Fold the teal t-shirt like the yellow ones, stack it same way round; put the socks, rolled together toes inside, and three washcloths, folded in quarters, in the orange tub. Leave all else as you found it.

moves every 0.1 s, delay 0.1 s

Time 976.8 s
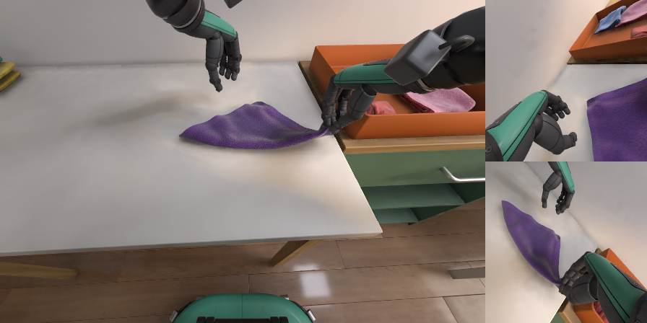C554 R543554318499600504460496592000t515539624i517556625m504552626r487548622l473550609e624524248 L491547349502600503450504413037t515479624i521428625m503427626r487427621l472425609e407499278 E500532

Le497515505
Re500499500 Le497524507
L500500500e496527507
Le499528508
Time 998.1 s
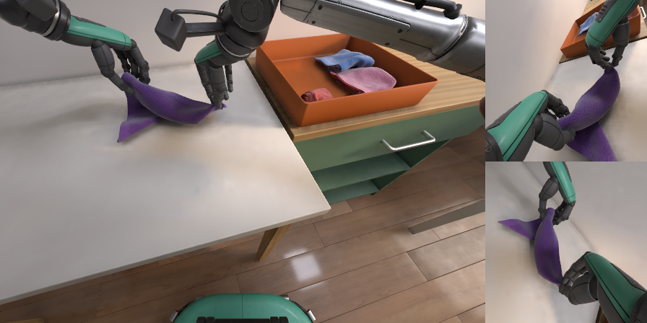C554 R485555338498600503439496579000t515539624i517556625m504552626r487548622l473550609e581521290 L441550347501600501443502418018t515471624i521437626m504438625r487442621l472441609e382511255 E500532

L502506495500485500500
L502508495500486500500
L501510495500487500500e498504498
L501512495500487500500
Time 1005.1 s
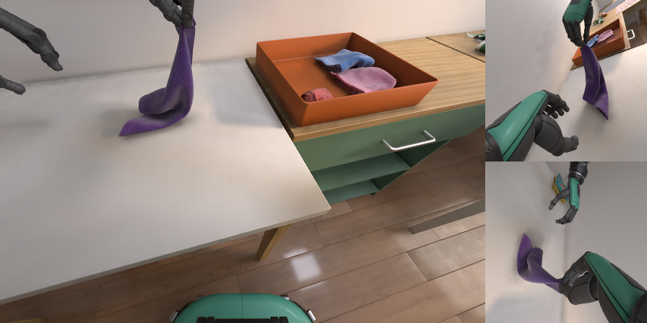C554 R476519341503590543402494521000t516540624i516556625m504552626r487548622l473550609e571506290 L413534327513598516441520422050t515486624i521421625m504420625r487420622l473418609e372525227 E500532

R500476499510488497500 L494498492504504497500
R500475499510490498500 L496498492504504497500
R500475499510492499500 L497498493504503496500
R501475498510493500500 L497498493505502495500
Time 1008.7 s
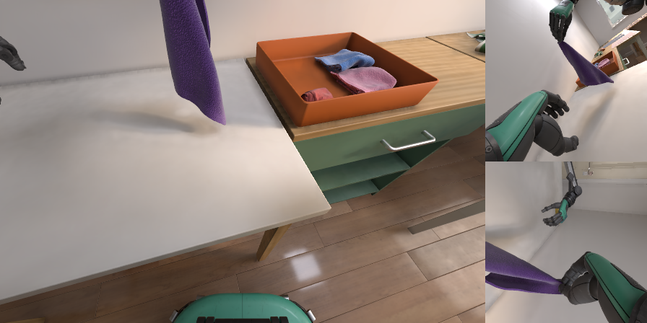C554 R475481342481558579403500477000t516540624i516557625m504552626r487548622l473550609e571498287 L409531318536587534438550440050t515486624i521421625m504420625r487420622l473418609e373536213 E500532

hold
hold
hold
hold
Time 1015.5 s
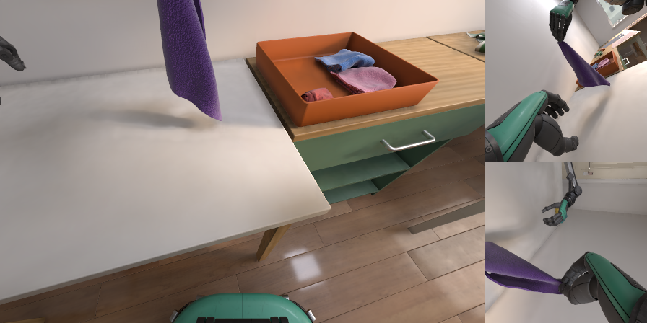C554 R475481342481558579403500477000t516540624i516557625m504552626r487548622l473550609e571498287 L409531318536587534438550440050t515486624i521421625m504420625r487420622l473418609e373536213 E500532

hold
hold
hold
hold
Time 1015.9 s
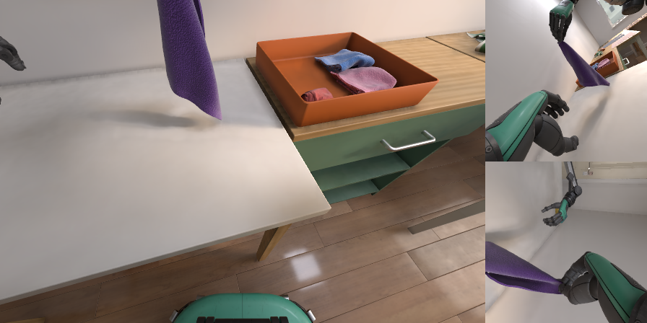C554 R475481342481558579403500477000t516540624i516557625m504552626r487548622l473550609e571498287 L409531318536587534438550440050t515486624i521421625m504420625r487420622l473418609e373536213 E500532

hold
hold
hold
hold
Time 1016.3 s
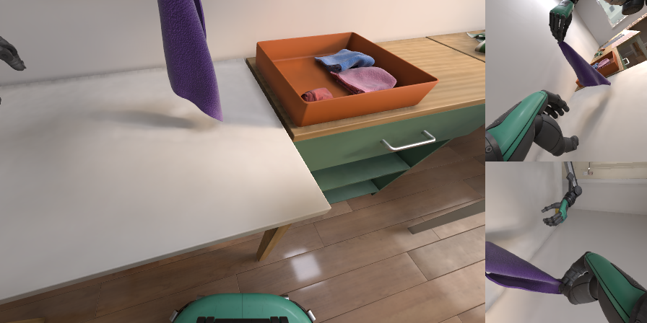C554 R475481342481558579403500477000t516540624i516557625m504552626r487548622l473550609e571498287 L409531318536587534438550440050t515486624i521421625m504420625r487420622l473418609e373536213 E500532

hold
hold
hold
hold
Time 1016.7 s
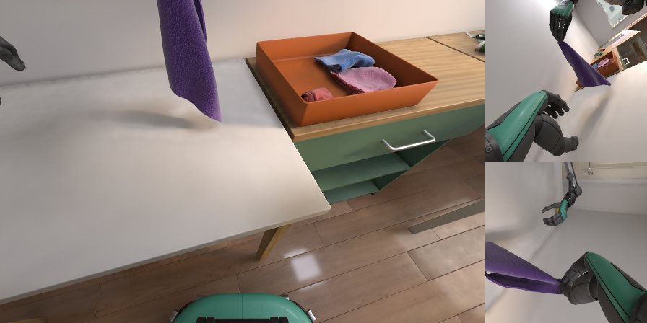C554 R475481342481558579403500477000t516540624i516557625m504552626r487548622l473550609e571498287 L409531318536587534438550440050t515486624i521421625m504420625r487420622l473418609e373536213 E500532

hold
R499500499 L499499500t500499500i500501500m500501500r500501500l500499500
R496499496 L495499499499499501500t500495500i500505500m500505500r500505500l500504500
R491499493499499501500 L491499498498498502500
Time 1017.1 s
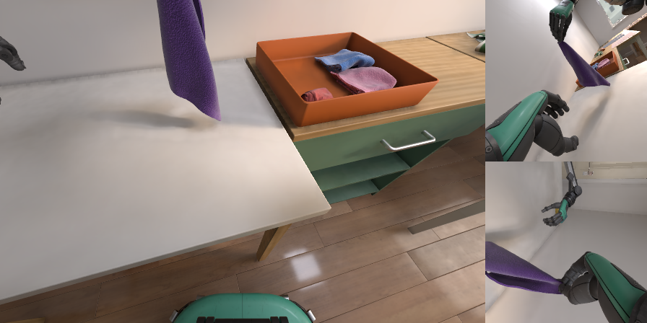C554 R475481342481558579403500477000t516540624i516557625m504552626r487548622l473550609e571498287 L409531318536587534438550440050t515486624i521421625m504420625r487420622l473418609e373536213 E500532

R488499492 L487499497498498502500t500495500i500505500m500505500r500506500
R487499492499499501500 L486499497498498502500t500496500i500504500m500504500r500504500l500504500
R486499491498498501500 L486499497497497503500i500502500m500501500l500504500
R486499490498498501500 L485500498497497503500t501489498i500506499m500503499
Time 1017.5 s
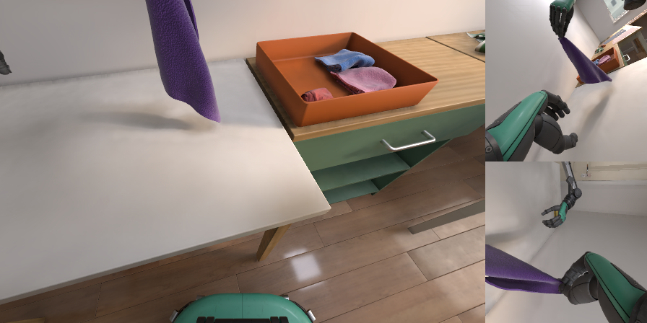C554 R471481338479559578403499476000t516540624i516557626m504552626r487548622l473550609e569498287 L404531317533589533438547436038t515480624i521427625m504427625r487427622l473423609e373536213 E500532

R485499489498498501500 L485500498497497503500t500499500i500501500m500501500
R484499489498498501500 L484499497497496503500t500493498i500505499m500504499
R483499489498498501500e489494499 L483499497496496504500t499504501i500498501m500500501
R483499488498498501500 L483499497496496504500
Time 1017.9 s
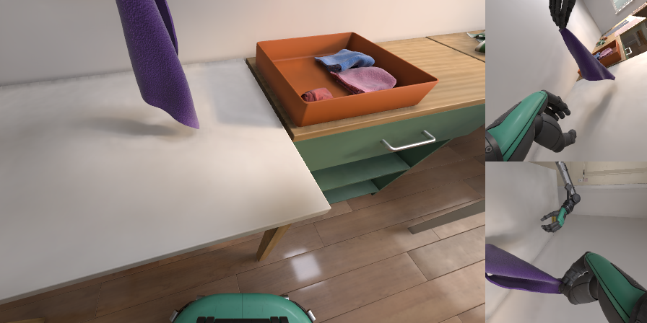C554 R464481334476561576404496473000t516540624i516557626m504552626r487548622l473550609e564497288 L397531316527591530440541431030t516475624i521430625m504429625r487428622l473426609e373535213 E500532

R482499488498498501500 L484499497496496503500m500499500
R481499487498498501500 L483499497497496503500i500499500
R480499487498498501500 L482499497496496504500
R478499487497497501500 L482499497495495504500
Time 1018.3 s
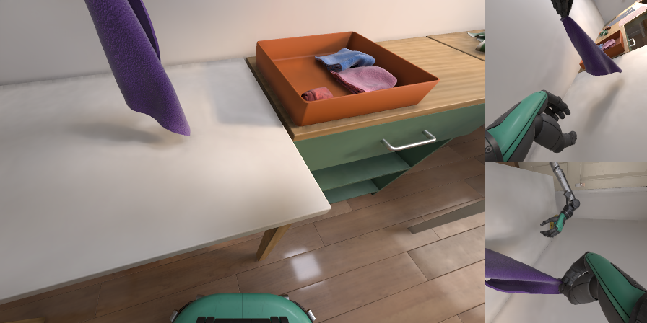C554 R456481329473563573405494470000t516540624i516557626m504552626r487548622l473550609e559495287 L389531314521594526443534426033t515477624i521429626m504429625r487428622l473426609e373535214 E500532

R475500485497497502500 L482500498495495504500
R473501484497498502500 L481501498495495503500
R472501483497498502500e482495496 L480500498495494503500
R472501484497497502500e483492494 L481501497495494504500
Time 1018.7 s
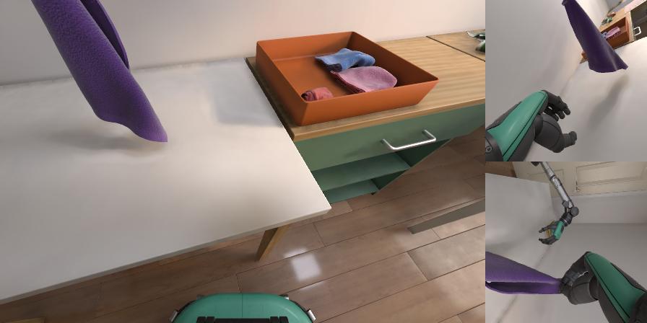C554 R445481322469566569406491467000t516540624i516557626m504552626r487548622l473550609e551494287 L381531313515597521447525419034t515477625i521429626m504429625r487428622l473426609e372533215 E500532

R477502487497497502500e488492494 L483501497495494504500
R484504491496497502500e493492495 L485501498495494503500
R492506495497498501500e499495497 L489502499496495503500
R500511499497500500500e505499500 L493502499496496503500
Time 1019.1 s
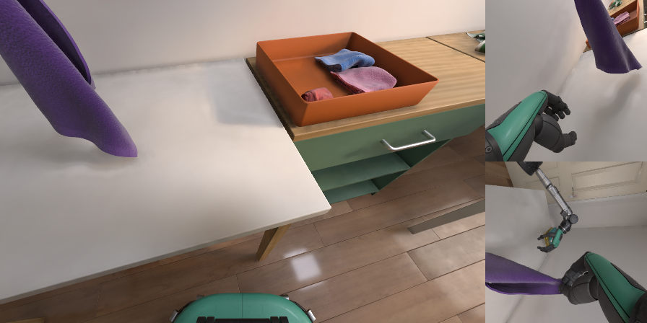C554 R435482317465569564408487464000t516540624i516557626m504552626r487548622l473550609e546490284 L373532312508599514453517413034t515477625i521429626m504429625r487428622l473426609e372532217 E500532

R507521502497501499500e510505505 L495502499496497502500
R511528505497501498500e515509507 L496502499497498501500
R513530506497501498500 L497502499498498501500
R513528505496502498500 L499502500498499501500
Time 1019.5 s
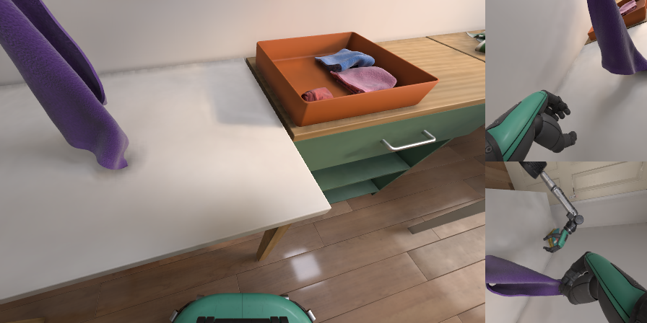C554 R437491317466572561407486465000t516540624i516557626m504552626r487548622l473550609e550492286 L370533312505599509457511410034t515477625i521429626m504429625r487428622l473426609e372531218 E500532

R514525505495502497500 L502501500
R515524506495502497500 L504501501499501501500
R517523507495502497500 L505501501
R518522507494502497500 L507500501499501501500
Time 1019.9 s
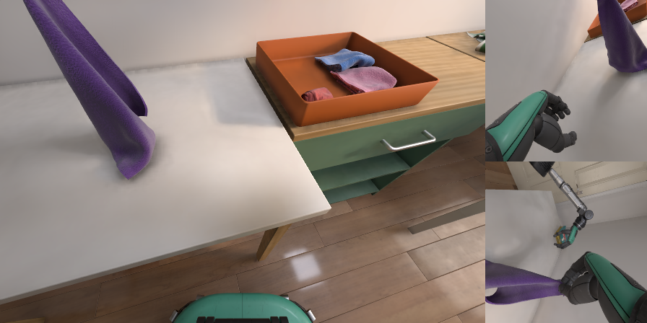C554 R443503320471577557406488468000t516540624i516557626m504552626r487548622l473550609e556497288 L370534312504600507458508410034t515477625i521429626m504429625r487428622l473426609e372530218 E500532

R519521508494502497500 L508500501
R518521508495502497500e514508502 L509500502499501500500
R519521508495502497500e515507501 L510501502499502500500
R519521508494502497500e512512503 L510501502
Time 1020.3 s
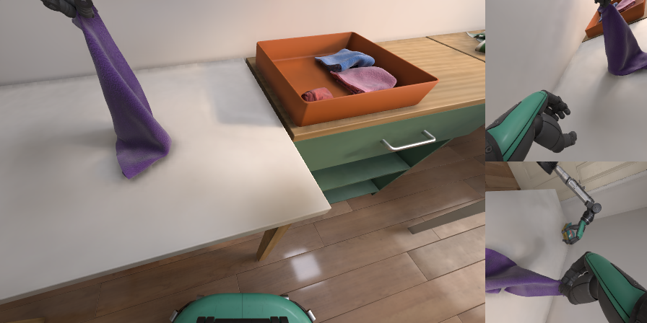C554 R451513323476582552405489472000t516540624i516557626m504552626r487548622l473550609e562502290 L373534312503600506457506410034t515477625i521429626m504429625r487428622l473426609e372530219 E500532

R519521508494503497500e510516504 L510501502500501500500
R518520508494503497500e511512502 L511501503499502500500
R517517507494504498500e512508500 L513500503499503501500
R518519507493504498500 L515502503500504501500
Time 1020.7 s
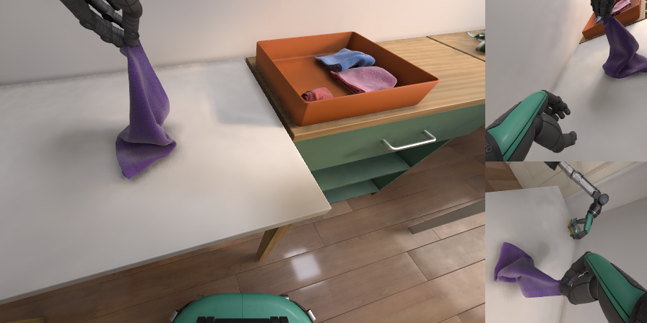C554 R459522326481587545403491477000t516540624i516557626m504552626r487548622l473550609e567507291 L378535313503600505454505411034t515477625i521429626m504429625r487428622l473426609e372529219 E500532

R518519509493504498500 L516501504500504500500
R518519509494504497500 L517502504499504500500
R518517508494504497500 L518502504500503500500
R517516507494504498500 L518501504500503500500
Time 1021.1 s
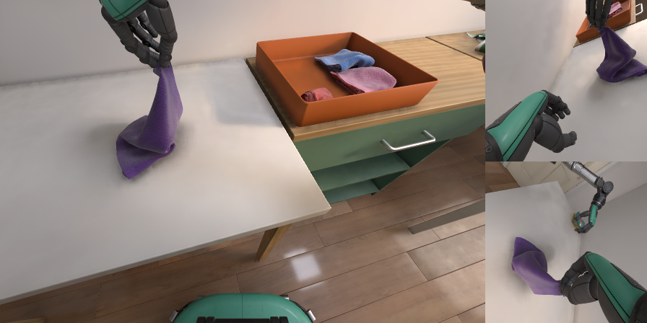C554 R467530329486592538402492483000t516540624i516557626m504552626r487548622l473550609e572511291 L385536315502600504449504414034t515477625i521429626m504429625r487428622l473426609e372528221 E500532

R517516508494504498500 L518501504500503500500
R517516508494504498500 L518502504500503500500
R517515508494504498500 L518502504500503500500
R517513507495504499500e509503498 L517502503500503500500
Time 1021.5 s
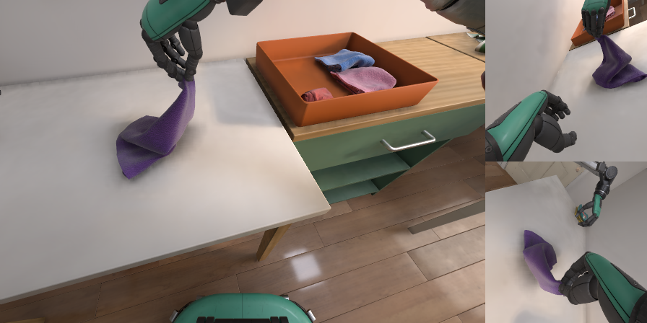C554 R475538333491595530401494490000t516540624i516557626m504552626r487548622l473550609e576515291 L392537317502600503445504416034t515477625i521429626m504429625r487428622l473426609e372527223 E500532

R516512507495505499500 L516502503500504500500
R516512507495506499500 L515502503500504500500
R515512507494506500500 L515502503500504500500
R515511507495506500500 L515502503500503499500
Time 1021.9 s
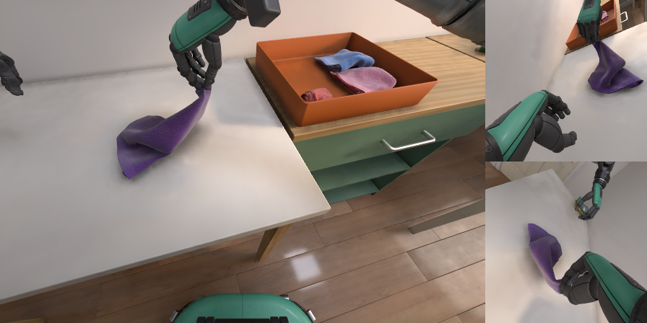C554 R482544336495597522400495498000t516540624i516557625m504552626r487548622l473550609e580517290 L399538319502600503441504420034t515477625i521429626m504429625r487428622l473426609e372526225 E500532

R515509506495506500500 L514502503500503499500
R514509506495506499500 L513502503500503500500
R513509506496505499500 L513502503500503500500
R512508505496505499500 L512502502500503500500
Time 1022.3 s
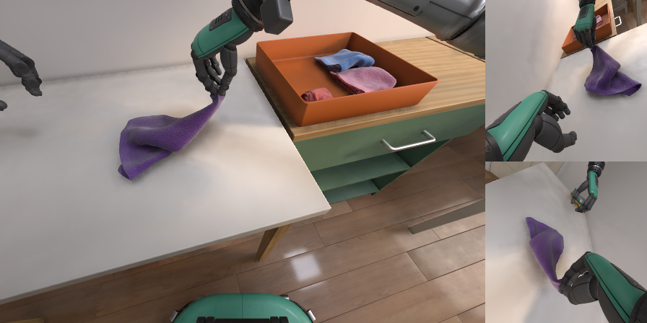C554 R488548338496599515400495507000t516540624i516557625m504552626r487548622l473550609e583520289 L405539320502600503437504423034t515477625i521429626m504429625r487428622l473426609e372525227 E500532

R512507504496505500500 L511502502500503500500
R510506504497504500500 L510501502500502500500
R506503502 L506500501500501500500
L502500500
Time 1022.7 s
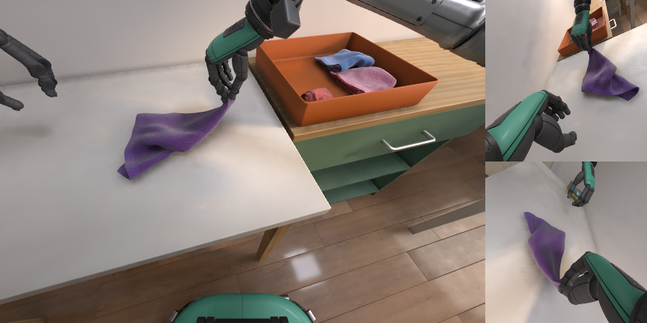C554 R493552340498599510401496513000t516540624i516557625m504552626r487548622l473550609e586521288 L410540321502600503434503425034t515477625i521429626m504429625r487428622l473426609e372524228 E500532

R500499500
hold
hold
hold
L506500501500497500500
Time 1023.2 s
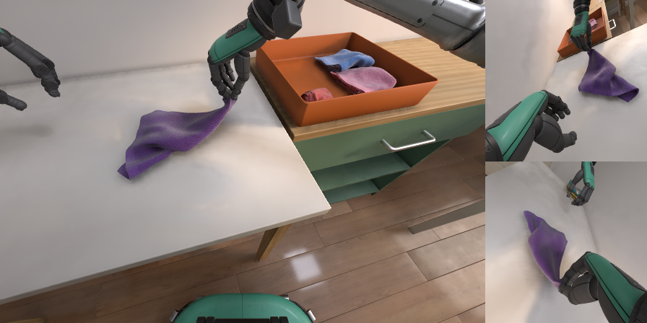C554 R494552340498600510401496514000t516540624i516557625m504552626r487548622l473550609e586521288 L411540321502600503434503425034t515477625i521429626m504429625r487428622l473426609e372524229 E500532

L513502502500493500500
L518503503500490500500
L520504503500489500500
L522506503499487500500
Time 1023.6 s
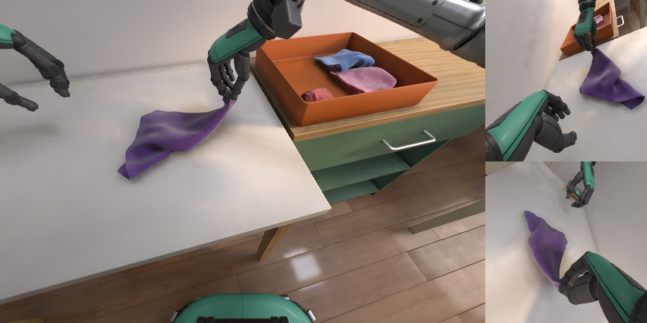C554 R494552340498600510401497514000t516540624i516557625m504552626r487548622l473550609e586521288 L415541322502600503441503420034t515477625i521429626m504429625r487428622l473426609e372523229 E500532

L524507503499486500500
L525508504499485500500
L525509504499484500500
L526510504500484500500e502494515
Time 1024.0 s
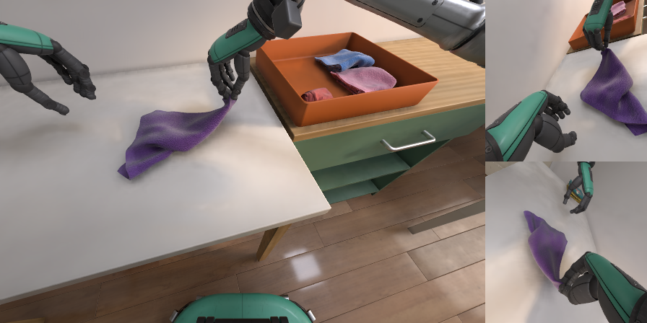C554 R494552340498600510401497514000t516540624i516557625m504552626r487548622l473550609e586521288 L425544324501600502459502409034t515477625i521429626m504429625r487428622l473426609e373521232 E500532

Re501497499 L527511504500484500500e504494518
L528513504500484500500
L528512504500484500500
L524514503500485499500
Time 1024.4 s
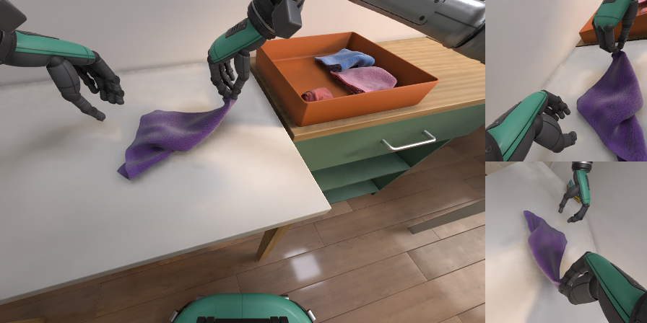C554 R494552340498599510401496514000t516540624i516557625m504552626r487548622l473550609e586520288 L437549326500600502482502402034t515477625i521429626m504429625r487428622l473426609e375518240 E500532

L519515503500486499500
L512517502500490500500
L508518500
L504518499500499500500
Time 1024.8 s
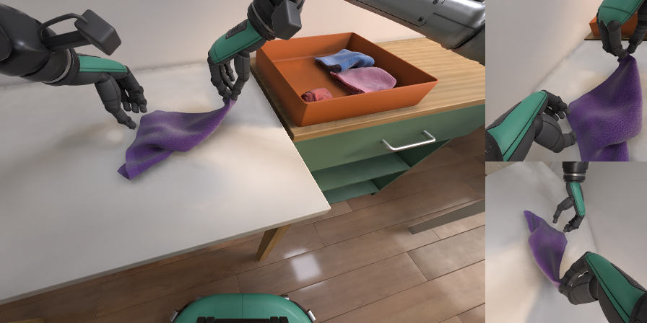C554 R494552340498600510401497514000t516540624i516557625m504552626r487548622l473550609e586521288 L445556327500600502501502400034t515477625i521429626m504429625r487428622l473426609e378515248 E500532

L502516499
L501510500
hold
hold
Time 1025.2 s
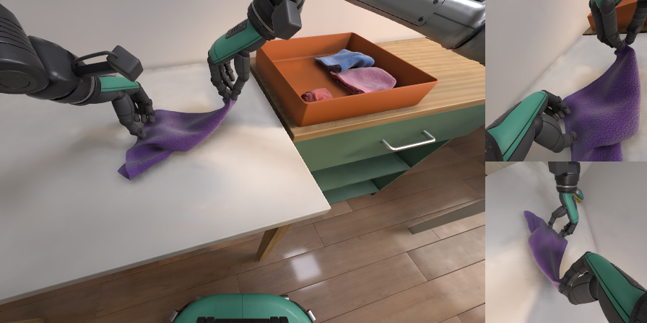C554 R494552340498600510401497514000t516540624i516557625m504552626r487548622l473550609e586521288 L446562327500600502502502400034t515478625i521429626m504429625r487428622l473426609e378516249 E500532

hold
L500500499
L500501499
L500502500
L500503500
L500503500
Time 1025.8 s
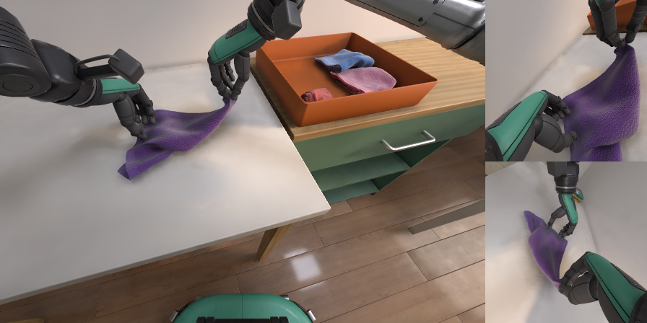C554 R494552340498600510401496514000t516540624i516557625m504552626r487548622l473550609e586521288 L446563327500600502502502400034t515477625i521429626m504429625r487428622l473426609e378516249 E500532

L500502499
L500502499
L500503500
L500503500
